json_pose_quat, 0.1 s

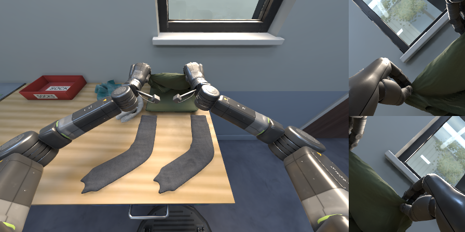R 693 -68 970, 82 6 -57, 55 23 81, 0, tips 16 42 124, 21 58 126, 4 56 126, -13 50 121, -27 52 109. L 691 121 971, 82 -4 -57, -55 22 -80, 0, tips 15 -46 122, 17 -59 127, 4 -56 124, -12 -51 122, -28 -53 109. Base. Head -1 39. Camera 159 -1 1266, 66 -1 -75, -1 -100 0
{"right": {"position": [0.693, -0.068, 0.970], "rotation": [0.344, 0.541, 0.703, 0.308], "gripper": 0.000, "thumb": [0.016, 0.042, 0.124], "index": [0.021, 0.058, 0.126], "middle": [0.004, 0.056, 0.126], "ring": [-0.013, 0.050, 0.121], "little": [-0.027, 0.052, 0.109]}, "left": {"position": [0.691, 0.121, 0.971], "rotation": [0.348, -0.545, 0.700, -0.302], "gripper": 0.000, "thumb": [0.015, -0.046, 0.122], "index": [0.017, -0.059, 0.127], "middle": [0.004, -0.056, 0.124], "ring": [-0.012, -0.051, 0.122], "little": [-0.028, -0.053, 0.109]}, "base": [0.000, 0.000, 0.000], "head": [-0.010, 0.682]}

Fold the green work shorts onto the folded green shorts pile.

{"right": {"position": [0.680, -0.068, 0.955], "rotation": [0.342, 0.542, 0.705, 0.305], "thumb": [0.018, 0.068, 0.111], "index": [0.020, 0.041, 0.119], "middle": [0.005, 0.046, 0.121]}, "left": {"position": [0.679, 0.121, 0.955], "rotation": [0.345, -0.546, 0.701, -0.301], "thumb": [0.018, -0.069, 0.110], "index": [0.019, -0.038, 0.118], "middle": [0.005, -0.051, 0.122], "little": [-0.028, -0.054, 0.109]}}
